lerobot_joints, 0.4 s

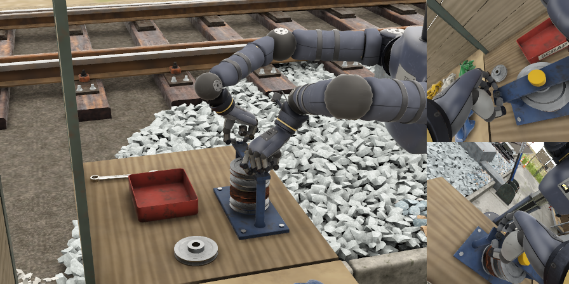R joints 92 10 -103 58 116 -114 -150, 528 -104 166, 0 0 -100, -94 -33 0, 13, tips 20 27 108, 20 64 109, 6 45 63, -10 43 56, -22 41 51. L joints 107 25 -115 118 60 -82 117, 498 83 165, 0 0 -100, -94 -34 0, 12, tips 18 -27 107, 18 -64 108, 6 -45 63, -10 -42 56, -22 -42 51. Torso joints 717. Base. Camera 714 1506 929, -6 -90 -42, -100 7 -1
{"right_j1.pos": 92.5, "right_j2.pos": 10.4, "right_j3.pos": -102.8, "right_j4.pos": 58.4, "right_j5.pos": 116.3, "right_j6.pos": -113.6, "right_j7.pos": -150.1, "right_grip.pos": 13, "right_thumb_x.pos": 20.1, "right_thumb_y.pos": 26.8, "right_thumb_z.pos": 107.6, "right_index_x.pos": 19.8, "right_index_y.pos": 64.0, "right_index_z.pos": 108.8, "right_middle_x.pos": 6.3, "right_middle_y.pos": 44.6, "right_middle_z.pos": 62.9, "right_ring_x.pos": -9.9, "right_ring_y.pos": 42.6, "right_ring_z.pos": 56.1, "right_little_x.pos": -21.7, "right_little_y.pos": 41.3, "right_little_z.pos": 51.1, "left_j1.pos": 106.5, "left_j2.pos": 25.4, "left_j3.pos": -114.9, "left_j4.pos": 118.1, "left_j5.pos": 60.3, "left_j6.pos": -82.4, "left_j7.pos": 117.5, "left_grip.pos": 13, "left_thumb_x.pos": 17.7, "left_thumb_y.pos": -27.3, "left_thumb_z.pos": 107.0, "left_index_x.pos": 17.8, "left_index_y.pos": -64.5, "left_index_z.pos": 108.5, "left_middle_x.pos": 6.3, "left_middle_y.pos": -44.5, "left_middle_z.pos": 63.0, "left_ring_x.pos": -10.5, "left_ring_y.pos": -42.2, "left_ring_z.pos": 56.1, "left_little_x.pos": -22.0, "left_little_y.pos": -41.6, "left_little_z.pos": 51.3, "t1.pos": 717.3, "forward.pos": 0.0, "left.pos": 0.0, "turn_left.pos": 0.0}

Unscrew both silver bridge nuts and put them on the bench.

{"right_j1.pos": 90.2, "right_j2.pos": 20.9, "right_j3.pos": -98.1, "right_j4.pos": 62.5, "right_j5.pos": 127.9, "right_j6.pos": -97.3, "right_j7.pos": -112.3, "right_grip.pos": 20, "right_thumb_x.pos": 18.1, "right_thumb_y.pos": 22.7, "right_thumb_z.pos": 106.6, "right_index_x.pos": 17.4, "right_index_y.pos": 70.7, "right_index_z.pos": 107.6, "right_middle_x.pos": 6.3, "right_middle_y.pos": 43.7, "right_middle_z.pos": 73.5, "right_ring_x.pos": -9.8, "right_ring_y.pos": 38.4, "right_ring_z.pos": 62.7, "right_little_x.pos": -21.7, "right_little_y.pos": 39.3, "right_little_z.pos": 56.1, "left_j1.pos": 109.2, "left_j2.pos": 38.5, "left_j3.pos": -119.9, "left_j4.pos": 120.3, "left_j5.pos": 56.8, "left_j6.pos": -49.0, "left_j7.pos": 71.3, "left_grip.pos": 21, "left_thumb_x.pos": 16.7, "left_thumb_y.pos": -22.3, "left_thumb_z.pos": 106.0, "left_index_x.pos": 17.0, "left_index_y.pos": -70.5, "left_index_z.pos": 107.5, "left_middle_x.pos": 6.3, "left_middle_y.pos": -43.5, "left_middle_z.pos": 73.6, "left_ring_x.pos": -10.5, "left_ring_y.pos": -40.2, "left_ring_z.pos": 62.1, "left_little_x.pos": -21.0, "left_little_y.pos": -39.0, "left_little_z.pos": 58.0, "t1.pos": 719.7, "forward.pos": -0.1, "left.pos": 0.0, "turn_left.pos": 0.0}
